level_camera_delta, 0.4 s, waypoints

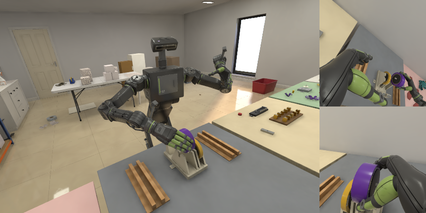R 73 414 567, 69 70 18, 51 -29 -81, 96, tips 20 -11 123, 21 101 124, 3 101 125, -12 116 117, -29 113 96. L 333 231 888, -70 29 -65, -71 -39 59, 96, tips 15 12 123, 21 -106 124, 4 -106 125, -13 -107 122, -28 -104 102. Base. Camera 580, -3 39 92, 100 7 0

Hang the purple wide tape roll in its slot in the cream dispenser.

R499539500500499500486t497523502i500482502m501480499r500500500l500500500 L500500500500500500500 B500500500
